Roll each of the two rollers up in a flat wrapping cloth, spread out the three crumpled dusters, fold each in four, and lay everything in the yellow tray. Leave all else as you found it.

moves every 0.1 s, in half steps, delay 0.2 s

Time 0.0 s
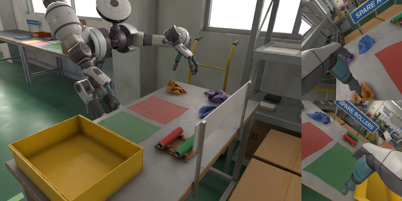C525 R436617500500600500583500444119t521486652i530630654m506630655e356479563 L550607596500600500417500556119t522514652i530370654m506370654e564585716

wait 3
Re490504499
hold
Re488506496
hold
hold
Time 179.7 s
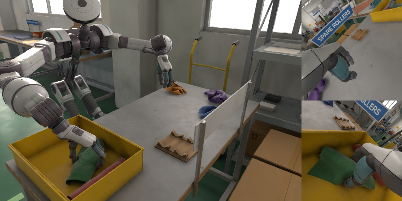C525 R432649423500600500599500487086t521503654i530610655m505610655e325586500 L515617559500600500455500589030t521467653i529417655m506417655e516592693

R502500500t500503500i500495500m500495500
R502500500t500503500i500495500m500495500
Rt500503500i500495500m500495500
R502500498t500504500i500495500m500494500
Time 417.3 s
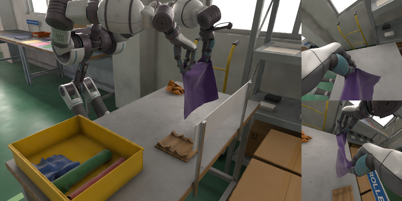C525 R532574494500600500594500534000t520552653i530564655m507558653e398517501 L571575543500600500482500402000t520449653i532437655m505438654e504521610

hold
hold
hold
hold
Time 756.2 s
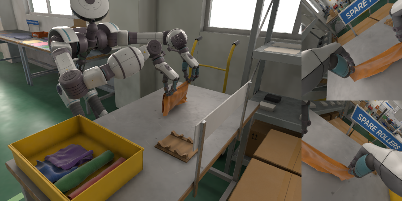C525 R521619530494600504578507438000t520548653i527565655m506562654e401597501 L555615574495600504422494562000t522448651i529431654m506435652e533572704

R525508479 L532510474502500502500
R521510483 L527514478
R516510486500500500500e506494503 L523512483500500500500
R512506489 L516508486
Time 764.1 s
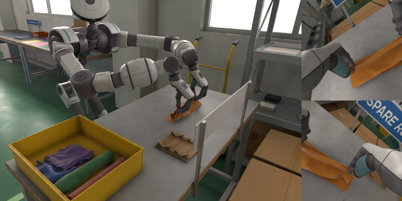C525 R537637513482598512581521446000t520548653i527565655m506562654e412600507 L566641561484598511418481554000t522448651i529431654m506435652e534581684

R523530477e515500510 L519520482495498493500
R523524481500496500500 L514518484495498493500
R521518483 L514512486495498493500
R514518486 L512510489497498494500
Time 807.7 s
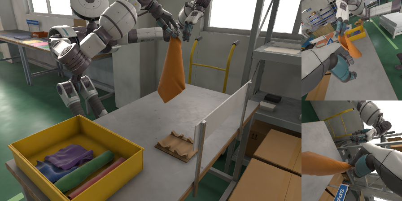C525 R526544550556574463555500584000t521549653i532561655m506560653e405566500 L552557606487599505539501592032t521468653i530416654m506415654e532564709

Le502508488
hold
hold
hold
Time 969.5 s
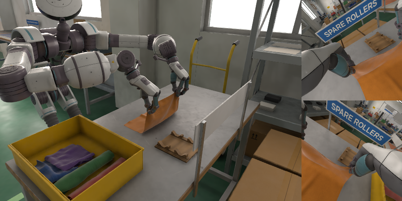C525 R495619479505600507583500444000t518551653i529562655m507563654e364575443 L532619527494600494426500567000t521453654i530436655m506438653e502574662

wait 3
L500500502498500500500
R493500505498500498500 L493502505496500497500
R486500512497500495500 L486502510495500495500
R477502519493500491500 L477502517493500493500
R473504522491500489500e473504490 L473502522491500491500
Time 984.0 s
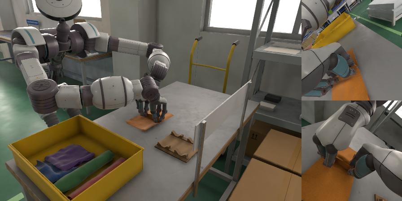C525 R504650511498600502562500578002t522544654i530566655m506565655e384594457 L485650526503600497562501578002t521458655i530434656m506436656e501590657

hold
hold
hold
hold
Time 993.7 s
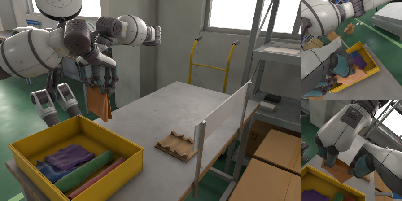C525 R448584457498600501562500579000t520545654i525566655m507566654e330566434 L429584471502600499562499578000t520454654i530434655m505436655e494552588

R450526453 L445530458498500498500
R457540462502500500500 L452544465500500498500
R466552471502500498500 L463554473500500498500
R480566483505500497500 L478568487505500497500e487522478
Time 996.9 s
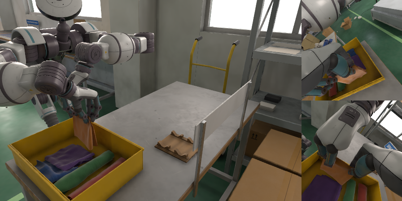C525 R432610442503600509561491578000t520545654i525566655m507566654e310578435 L413610457508600504561491579000t520454654i530434655m505436655e485559570

hold
hold
R501506496 L496510499502500498500
R499516496502500498500 L496520499
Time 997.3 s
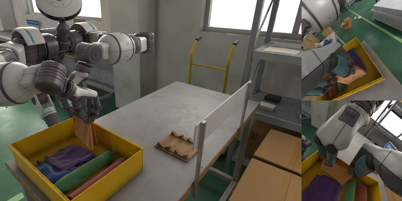C525 R432610442503600509561491578000t520545654i525566655m507566654e310578435 L413610457508600504561491579000t520454654i530434655m505436655e485559570

R497530494505500495500 L494532497505500497500
R495536489507500495500 L491538493507500495500
R489536480507500495500 L484538484507500495500
R479532473505500495500 L477534477507500495500
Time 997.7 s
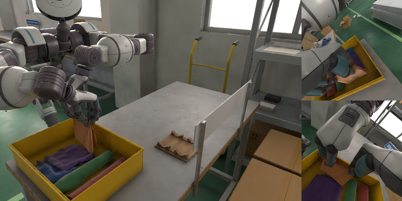C525 R432615442504599511561488578000t520545654i525566655m507566654e309580435 L413614456510599507561488578000t520454654i530434655m505436655e484560569

R474530468505502495500 L474530472
R474528466 L470528470503500496500
R476528466502500498500e484502502 L472530470502500498500e470508466
R478530469 L474532472
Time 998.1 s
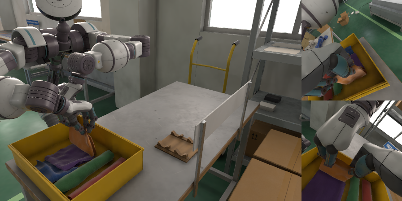C525 R428621437507599515561484578000t520545654i525566655m507566654e305583436 L409620452513599510561484578000t520454654i530434655m505436655e479562562

R476532468 L476534472
R476530468 L476534472
R478530469 L474534472
R478532471 L473534474
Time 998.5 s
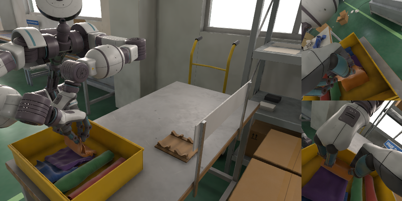C525 R423628430508598516561482577000t520545654i525566655m507566654e302584436 L404628445513598512561482577000t520454654i530434655m505436655e473565555

R478532471 L473534474
R476530468 L476534472e471514474
R476528468 L474530470e469512474
R476528468 L474528472e469514474
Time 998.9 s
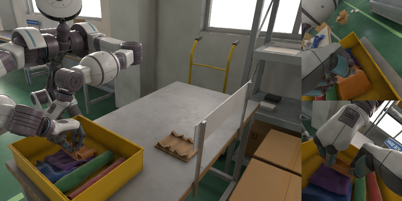C525 R418635424508598516561482577000t520545654i525566655m507566654e300586437 L399635439514598512561482577000t520454654i530434655m505436655e468569549

R478524471 L473526474e471516478
R481520475 L479524479
R487514480 L484518484
R492512487 L489512490e487522492
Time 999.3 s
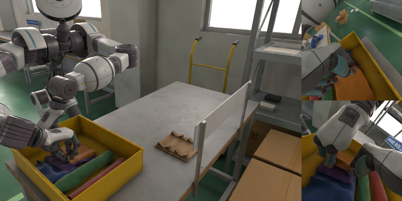C525 R414640419508598516561482578000t520545654i525566655m507566654e299588437 L395640433514598512561482577000t520454654i530434655m505436655e461572544

R497504492 L493506495e494518497
Le498510500
hold
hold
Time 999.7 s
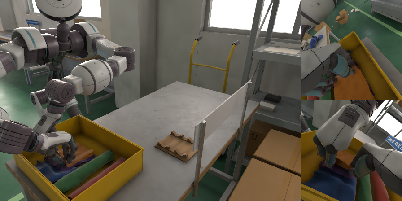C525 R412643416508598516561482578000t520545654i525566655m507566654e299588438 L393642431514598512561483577000t520454654i530434655m505436655e458576542

L498500502
hold
Rt505532487m500491496 Lt505467487i499519492
R501500496498500502500t504523491i504485493m500496497 L498502502498500502500t504476491i500512494m501506496
R499502496496500501500t502505497i504501498m499506499 L498504500t502495497i501498498m501494498
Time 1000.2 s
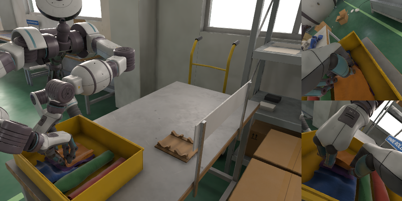C525 R412642416508598516561483578000t520545654i525566655m507566654e299588438 L393642431514598511561483577000t520454654i530434655m505436655e458576542

R498502498495500503500t501493499i503510499m500513500 L498504500495500503500t501507499i501487500m501488498
R498502498493500505500t500490500i501512500m500512501 L496504497493500505500t501511500i500488500m500487499
R499504496493500505500t499489501i501512500 L496504497493500507500t501512501i500490501m500489501
R499504496493500505500t500495500i500505500 L498504498493500507500t500505500i500497500m500496501
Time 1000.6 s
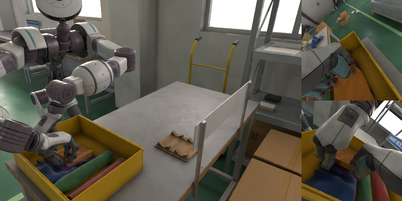C525 R412643416506599514561485578005t522546652i529570654m506572653e299588437 L393643431512599510561485578004t521454652i530429654m506430654e459577543

R496504497493500507500t500499500 L498504498493500505500
R498502500493500505500i500499500m500499500 L498504498493500505500t500499500i500501500
R498500498495500503500 L498502498
R498500498498500502500 L500502498497500504500
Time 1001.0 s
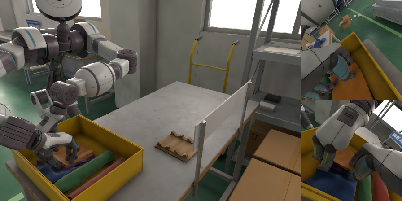C525 R411644415502600508561492579023t521536653i530580654m506580655e299587437 L392644430508600504562492578023t521464653i530420654m506420654e461580545

R500500498498500502500
R500502500
R500500500
hold
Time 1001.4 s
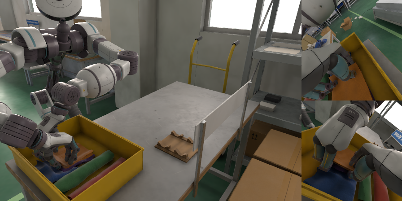C525 R411644415500600506561495579022t521537653i530579654m506579655e299587437 L392644430506600502562495578022t521463653i530421655m506421654e462582546

hold
R497496495498500502500 L497496495496500501500
R493492491495500505500e498486498 L493492491494500503500
R493482491493500505500 L491482493495500505500
R495470493495500503500 L493472495495500503500
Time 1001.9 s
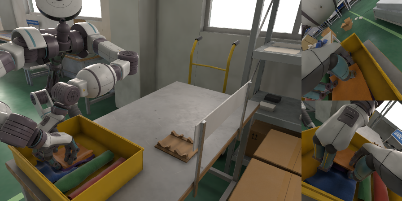C525 R411644414499600505562496579022t521537653i530579654m506579655e299587437 L391644429505600500562497579022t521463653i530421655m506421654e462582546

R500462498 L498462500e506478503
R504460503 L501460506e508474503
R509460507 L505460509e511474506
R511464510 L507464511e513480508
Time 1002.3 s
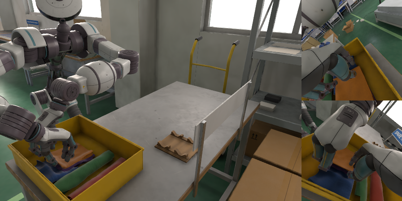C525 R410637413497600502562500579022t521537653i530579654m506579655e299583437 L390637428503600498562500579022t521463653i530421655m506421654e463581546

R513462510 L508462513e515478510
R513462508 L506460513e513478510
R511466508 L506464513e511482510
R509470507 L505472511e509486507
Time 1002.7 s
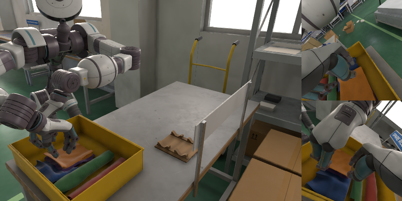C525 R412630414497600502562500579022t521537653i530579654m506579655e300581436 L391630430503600498562500579022t521463653i530421655m506421654e466576548

R505478505 L505480507e507488505
R504488503 L503488505e504492503
R502494500
hold
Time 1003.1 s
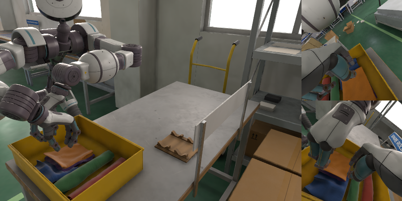C525 R414624416497600502562500579022t521537653i530579654m506579655e301580436 L392624433503600498562500579022t521463653i530421655m506421654e468573549

hold
hold
R504492501t500498500i500502500m500502500 L500488502t500502500i500498500m500498500
R506482503t500495500i500505500m500506500 L501476508t500505500i500495500m500495500
R510472503t500492500i500508500m500509500 L500462512t500509500i500492500m500492500
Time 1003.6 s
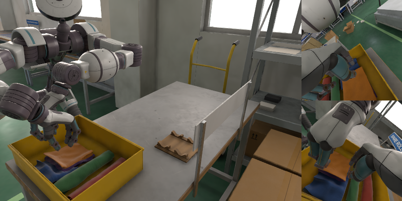C525 R414623416497600502562500579022t521537653i530579654m506579655e302579436 L392623433503600498562500579022t521463653i530421655m506421654e468572549

R510466503t500490500i500510500m500511500 L502456516t500510500i500490500m500490500
R512460504t500489500i500511500m500511500 L505450521t500511500i500489500m500489500e514470514
R512458502t500489500i500511500m500511500 L511448526502500502500t500511500i500489500m500489500e520468519
R512456500t500489500i500511500m500510500 L514450532t500511500i500489500m500489500
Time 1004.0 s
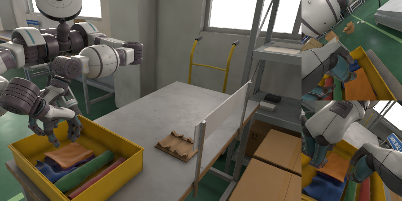C525 R415619416497600502562500579035t521530653i530586654m506586655e303578435 L392618435503600497562500579036t521470653i530414655m506414654e469569551

R508456497498500500500t500489500i500511500m500510500 L517458539t500511500i500489500m500489500
R507454493t500488500i500511500m500510500 L521460541502500502500t500511500i500489500m500489500
R505456493498500498500t500488500i500510500m500511500e508480497 L522464543t500511500i500490500m500489500
R503458490i500507500m500508500 L527466542504500503500t500508500i500493500
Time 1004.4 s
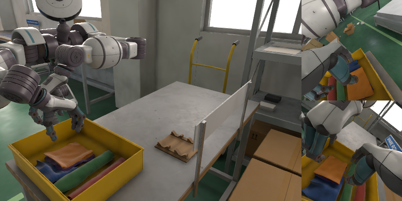C525 R418609416498600502562500579067t521515653i530602654m506602655e306576435 L395606442502600498562500579067t521485653i530398655m506398655e474563556

R502458488498500498500 L525466542e528482534
R502462486 L521468537t500502500e524480532
R500468488 L518474533e519486527
R499476492498500500500 L511482524502500502500e513492520
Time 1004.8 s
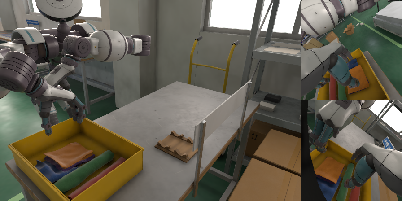C525 R419600414499600501562500579089t521503653i530613655m506613655e308572434 L400599451501600499562500579088t521496653i530388655m506387655e480560563

R499486494 L510490516
R500496498
L502498500
hold
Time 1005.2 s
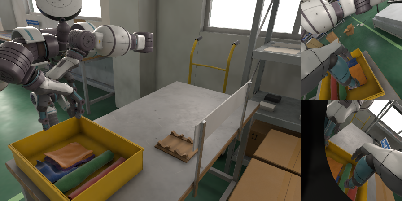C525 R418595413499600500562500579089t521503653i530613655m506613655e309570434 L402595457500600499562501579090t521497653i530387655m506387655e483558568

hold
hold
hold
hold
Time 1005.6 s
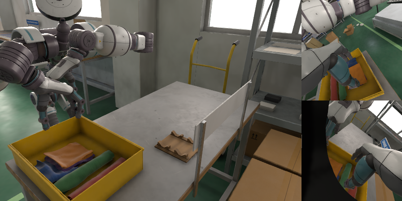C525 R419594412499600500562500579089t521503653i530613655m506613655e310569434 L403595456500600500562500579090t521497653i530387655m506387655e483558568

L500500500
hold
hold
hold
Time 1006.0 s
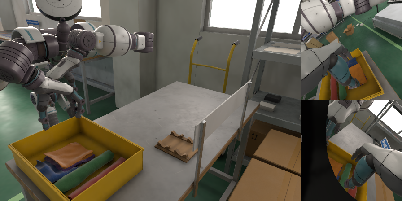C525 R419594412499600500562501579089t521503653i530613655m506613655e310569434 L403595457500600500562500579090t521497653i530387655m506387655e483558568

hold
hold
hold
hold
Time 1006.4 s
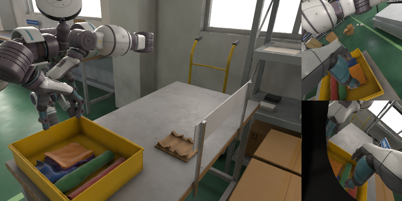C525 R419594412499600500562501579089t521503653i530613655m506613655e310569434 L403595457500600500562500579090t521497653i530387655m506387655e483558568

done
